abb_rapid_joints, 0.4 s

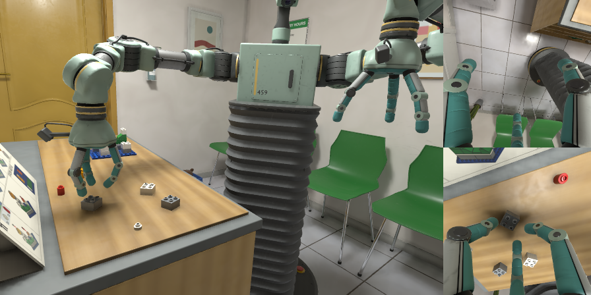R joints 94 45 -110 72 -108 88 -4, 578 -372 62, -1 0 -100, -100 -5 1, 44, tips 0 -45 147, 20 12 147, -20 11 147. L joints 104 44 -88 103 -120 123 -73, 482 228 249, 0 0 -100, 0 -100 0, 142, tips 0 82 147, 71 -41 147, -71 -41 147. Torso joints 343. Base. Camera 1067 27 298, -95 -21 -23, -22 97 6
T_ROB_R: MoveAbsJ [93.5,45.3,-110.1,71.5,-107.8,88.3,-4.2], vmax, fine, tool0;
T_ROB_R: g_MoveTo 44.4;
T_ROB_R: Set_thumb [0.0,-44.9,146.9];
T_ROB_R: Set_index [19.7,11.7,146.6];
T_ROB_R: Set_middle [-19.8,11.4,146.6];
T_ROB_L: MoveAbsJ [103.9,44.2,-87.5,103.1,-120.5,123.5,-72.8], vmax, fine, tool0;
T_ROB_L: g_MoveTo 142.1;
T_ROB_L: Set_thumb [0.0,82.0,146.6];
T_ROB_L: Set_index [71.1,-41.0,146.5];
T_ROB_L: Set_middle [-71.1,-41.0,146.5];
Set_torso [342.6];
Set_base [0.0,0.0,0.0];

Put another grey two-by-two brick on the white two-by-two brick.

T_ROB_R: MoveAbsJ [92.4,44.8,-109.8,70.6,-107.8,87.2,-3.9], vmax, fine, tool0;
T_ROB_R: g_MoveTo 44.7;
T_ROB_R: Set_index [20.0,11.8,146.6];
T_ROB_R: Set_middle [-19.2,10.9,147.0];
T_ROB_L: MoveAbsJ [103.9,44.2,-87.5,103.0,-120.5,123.4,-72.8], vmax, fine, tool0;
Set_base [0.1,0.2,0.0];
